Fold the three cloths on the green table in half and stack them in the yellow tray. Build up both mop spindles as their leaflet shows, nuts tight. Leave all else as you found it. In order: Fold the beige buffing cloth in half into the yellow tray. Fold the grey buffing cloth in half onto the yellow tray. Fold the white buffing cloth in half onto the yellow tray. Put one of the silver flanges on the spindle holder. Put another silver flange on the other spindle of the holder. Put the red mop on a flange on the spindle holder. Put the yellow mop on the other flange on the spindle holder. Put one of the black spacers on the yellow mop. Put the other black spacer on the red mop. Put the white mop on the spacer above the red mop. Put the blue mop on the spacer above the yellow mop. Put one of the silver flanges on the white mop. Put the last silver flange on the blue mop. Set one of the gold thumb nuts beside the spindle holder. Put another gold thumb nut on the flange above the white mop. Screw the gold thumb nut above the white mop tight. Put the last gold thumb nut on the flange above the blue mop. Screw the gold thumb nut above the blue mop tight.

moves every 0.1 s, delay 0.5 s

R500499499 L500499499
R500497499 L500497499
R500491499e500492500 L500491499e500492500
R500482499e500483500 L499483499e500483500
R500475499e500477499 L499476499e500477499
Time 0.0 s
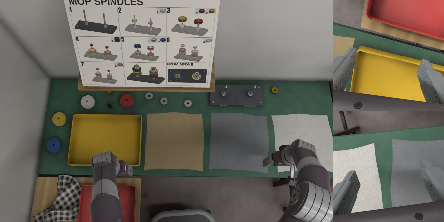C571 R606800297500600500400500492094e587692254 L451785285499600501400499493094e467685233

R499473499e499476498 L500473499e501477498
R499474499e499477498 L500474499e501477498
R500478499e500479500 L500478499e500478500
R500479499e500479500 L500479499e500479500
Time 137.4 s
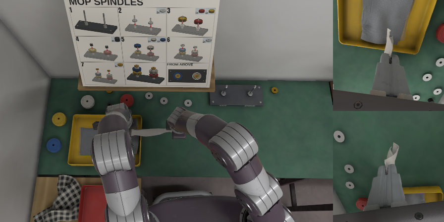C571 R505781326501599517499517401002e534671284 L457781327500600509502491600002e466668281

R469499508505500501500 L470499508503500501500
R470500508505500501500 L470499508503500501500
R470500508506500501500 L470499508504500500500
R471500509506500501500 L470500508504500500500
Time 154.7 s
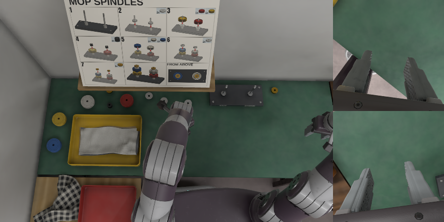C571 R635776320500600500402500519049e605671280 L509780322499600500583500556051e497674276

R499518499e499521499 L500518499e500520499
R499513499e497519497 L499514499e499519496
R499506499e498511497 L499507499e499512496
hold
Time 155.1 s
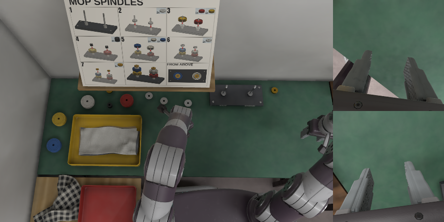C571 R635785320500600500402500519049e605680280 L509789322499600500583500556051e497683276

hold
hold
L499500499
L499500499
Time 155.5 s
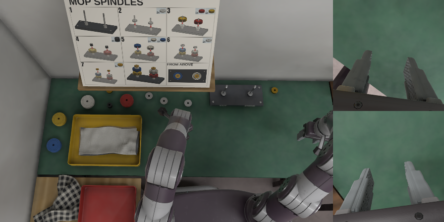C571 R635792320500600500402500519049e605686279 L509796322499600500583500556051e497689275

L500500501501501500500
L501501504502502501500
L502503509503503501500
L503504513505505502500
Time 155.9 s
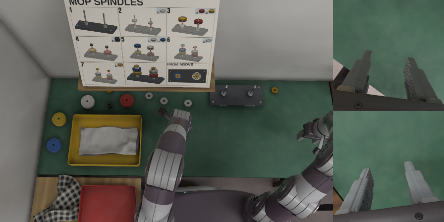C571 R635792320500600500402500519049e605687279 L509796322499600500583500556051e497690275

L504506519507507503500
L506507525508509504500
L508509530510511504500
L509509532512512504500
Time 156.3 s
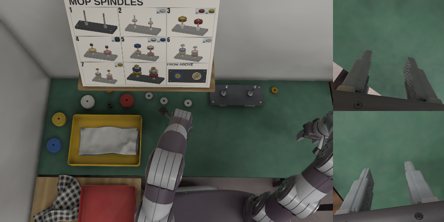C571 R635792320500600500402500519049e605687279 L510797324498600503584500554051e498690276

L508509533512512504500
L508510533512512504500
L508510532513511504500
L507510531514509504500
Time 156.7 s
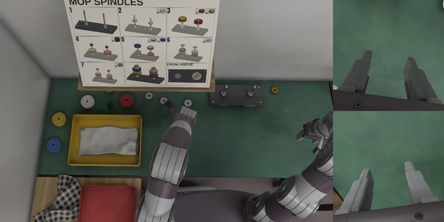C571 R635792320500600500402500519049e605687279 L512799333495599512589499545051e500692279

L506509531514508503500
L506509530514507503500
L505509528513506503500
L504508525512505502500
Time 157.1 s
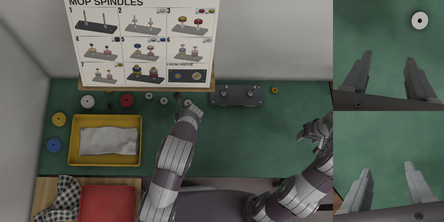C571 R635792320500600500402500519049e605687279 L516804347492595529596499529051e504698285

L503506520511504501500
L502504516509503501500
L501502511507502501500
L501502507
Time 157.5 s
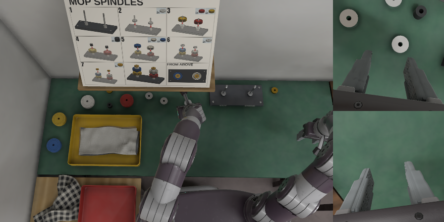C571 R635792320500600500402500519049e605687279 L519808360492588547598500518051e507705289

L500500503502501500500
hold
L499499499501500500500
hold
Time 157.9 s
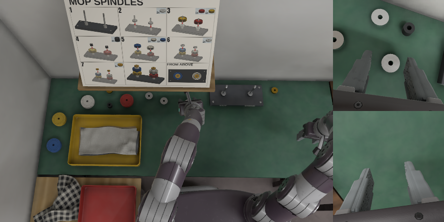C571 R635792320500600500402500519049e605687279 L521811369492580560599500512051e507716289

hold
L500500500
L500502501
L501505501
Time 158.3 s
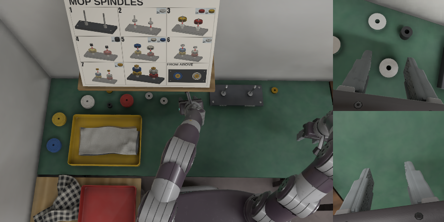C571 R635792320500600500402500519049e605687279 L521811370493579561599500511051e507717288

L502506501
L502507501
L500508500
L499508500
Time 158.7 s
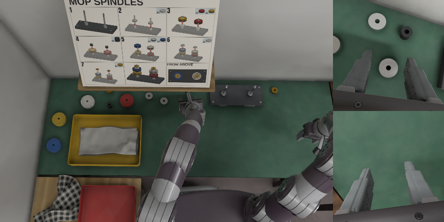C571 R635792320500600500402500519049e605687279 L521812370493579561599500512051e507718288

L499508499
L500506499
L500504499
hold
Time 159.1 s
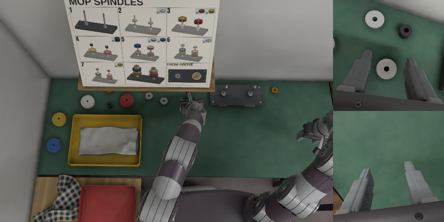C571 R635792320500600500402500519049e605687279 L522815371493579561599500512051e508721290

hold
hold
L499499499
hold
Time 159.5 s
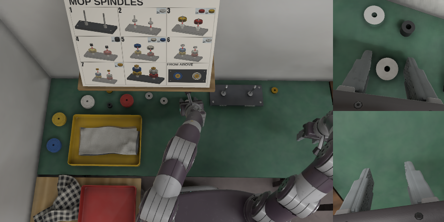C571 R635792320500600500402500519049e605687279 L522818371493579561599500512051e508723290

L499500499
hold
L499501499
L499501499
L499502499
L499502499
L499499499
hold
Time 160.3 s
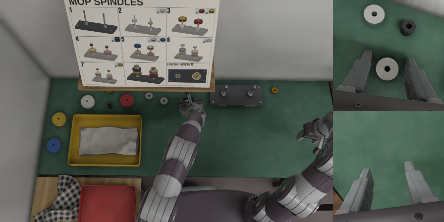C571 R635792320500600500402500519049e605687279 L522818371493579561599500512051e508724290

hold
hold
hold
hold
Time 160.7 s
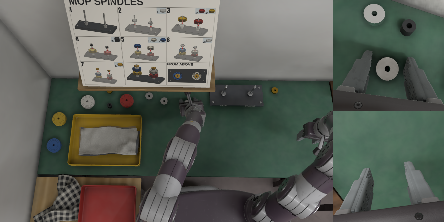C571 R635792320500600500402500519049e605687279 L522819371493579561599500512051e508724290

hold
L500498499500500500460
L500498499500500500460
L499498499500500500461
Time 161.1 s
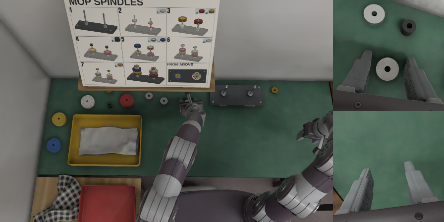C571 R635792320500600500402500519049e605687279 L522819371493579561599500512051e508724290

hold
hold
hold
L500498499
L500496499
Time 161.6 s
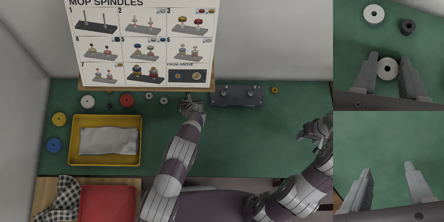C571 R635792320500600500402500519049e605687279 L522819371493579561599500512033e508724291

L501493498
L502490496
L506487494
L510485492500501500500
L515484490
L519485489500502500500
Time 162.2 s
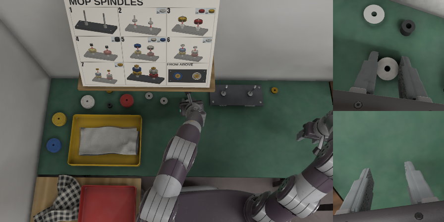C571 R635792320500600500402500519049e605687279 L522818371493579561599500512033e508723290

L523484488500502500500
L526484487500502500500
L529483488500503500500
L530482490500503500500
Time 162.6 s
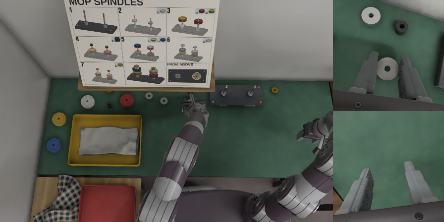C571 R635792320500600500402500519049e605687279 L526812368493579561599500511033e510718287

L530480493500503499500
L531479495500504499500
L532478498500504500500
L533477500500504500500
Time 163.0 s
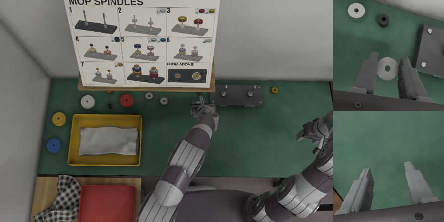C571 R635792320500600500402500519049e605687279 L535807364494579562600500509033e513714284

L533479503500505500500
L533482505500505499500
L533486506500505499500
L533489508500506499500
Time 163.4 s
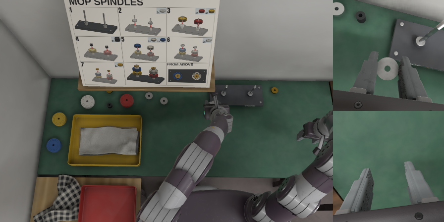C571 R635792320500600500402500519049e605687279 L548799361498579562600500504033e517709282

L533492510501507500500
L533494511501507500500
L531495511501506499500
L530496511500506499500
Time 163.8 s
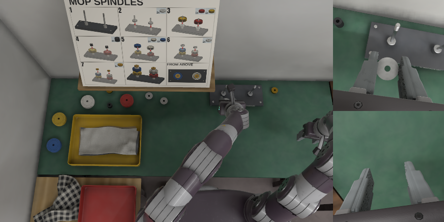C571 R635792320500600500402500519049e605687279 L562790362501579561600500498033e523708282

L526496509500505499500
L521497507501504499500
L513497505501503500500
L508498503
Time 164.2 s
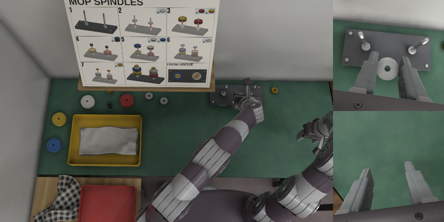C571 R635792320500600500402500519049e605687279 L576787366506579561599501489033e530711285

hold
hold
hold
hold
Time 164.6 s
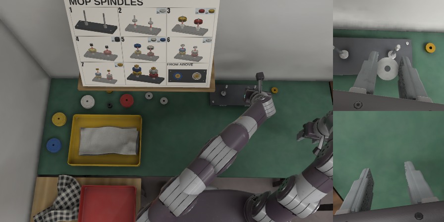C571 R635792320500600500402500519049e605687279 L588786370511579560598500482033e536718289

hold
L500499500
L501499502
L501500506
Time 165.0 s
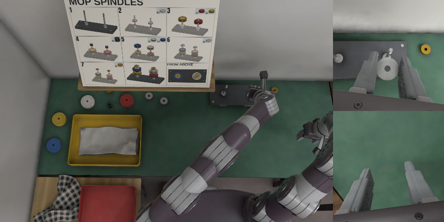C571 R635792320500600500402500519049e605687279 L590786371512579560598500481033e536719290

L502500509
L502500511
L503500511
L502501510
L502501508
